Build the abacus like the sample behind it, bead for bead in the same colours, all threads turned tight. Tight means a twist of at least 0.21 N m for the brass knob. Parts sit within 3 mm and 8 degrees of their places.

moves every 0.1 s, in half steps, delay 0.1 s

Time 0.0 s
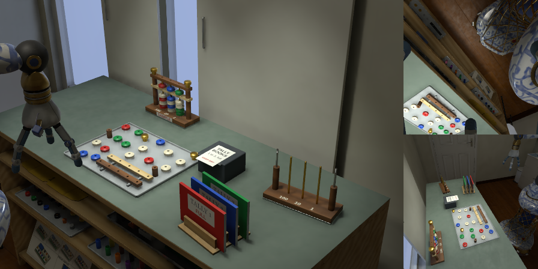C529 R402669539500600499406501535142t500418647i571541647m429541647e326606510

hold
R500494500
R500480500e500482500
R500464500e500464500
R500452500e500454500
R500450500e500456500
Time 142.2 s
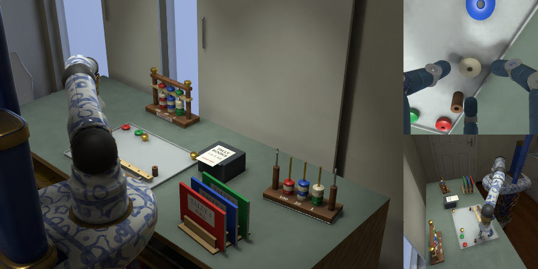C529 R397740696500600500431500573055t500465646i531517647m469518646e407655619

hold
R503518499t500502500i497499500m502499500
R504538500t500504500i496498500m503498500
R504546502t500504500i496498500
R502540501t500504500i496498500m503498500
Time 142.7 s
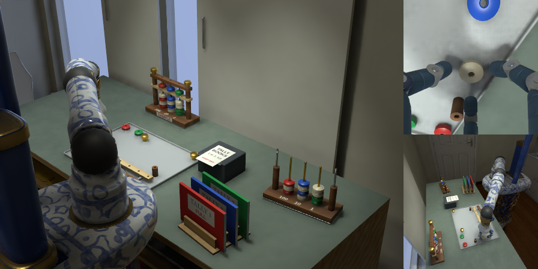C529 R398745696500600500431500573050t500467646i528516647m471517646e407657619

R500522500t500504500i496498500m503498500
R500508500t500504500i496498500m503498500
Rt500504500i496498500m503498500
Rt500504500i496498500m503498500
Rt500504500i496498500m503498500
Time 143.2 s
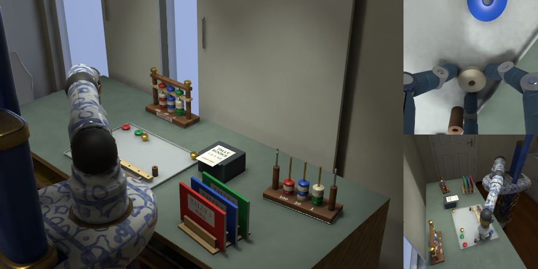C529 R398749697500600500431500573037t500474646i522513647m476514646e408662619

Rt500504500i496497500m503498500
Rt500504500i496497500m503498500
Rt500504500i496497500m503498500
Rt500499501i499500500m501500501
Rt500503498i495497497m504498498
R501496498t500508497i489494495m510495496
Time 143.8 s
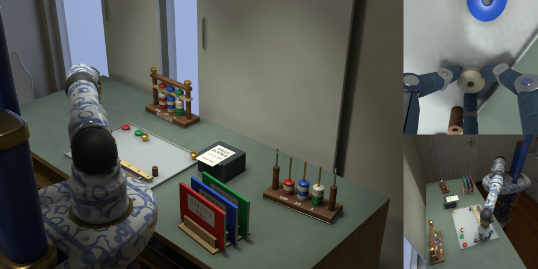C529 R398749697500600500431500573031t500477647i519511647m478512647e408662619

R505478496t500511495i486492493m514492493
R516458491m513493494
R548450474500502500500e497410485
R583452457500504500500
R607454442501506498500
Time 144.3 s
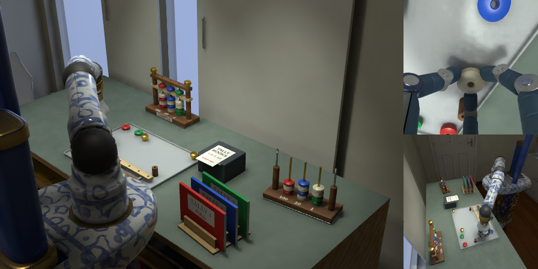C529 R405742693500600500432499573028t500479646i518511646m480511646e408644617

R617454436i487492493
R618456435498506499500
R620458435498508499500
R621460434498508499500e546436470
R620460435498508499500e546446470
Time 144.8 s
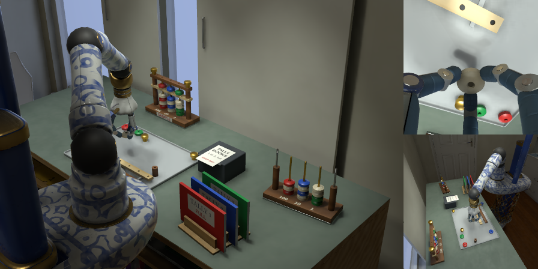C529 R431731678500600501436499576027t500479646i518511646m480511646e417624610

R622462435498508499500e550452471
R622462435498508499500
R622464435498508499500
R620464435498510499500
R622466435498510499500
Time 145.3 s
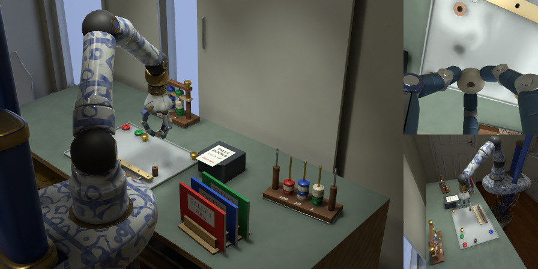C529 R465721659500600501442499581027t500479646i518511646m480511646e434609600

R622466435498510499500e551480478
R620468435498508499500e550486479
R619468437498508499500e552490480
R621470436498510499500e554496480
R622470435498510499500e558500482
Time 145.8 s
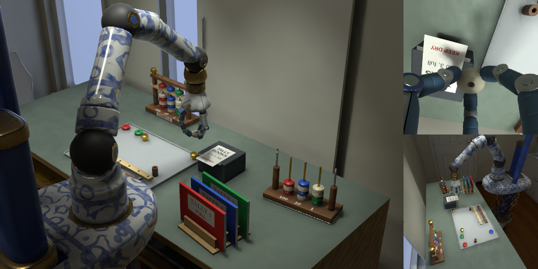C529 R493713644500600501448499585027t500479646i518511646m480511646e445606595

R622472435500508500500e561506481
R620474435500508500500e561510483
R622476435501508498500e563516484
R622476435501508498500
R622480435498506499500
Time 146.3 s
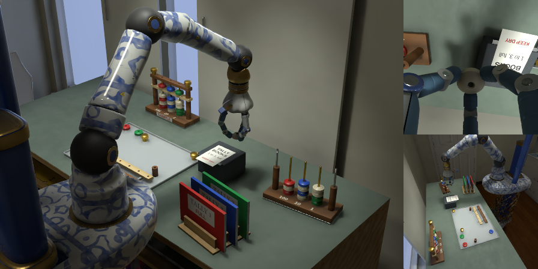C529 R525706627500600500455499589027t500479646i518511646m480511646e461607590

R622484435498506499500
R616494438501506498500
R600504446
R571516461501502498500
R545524477
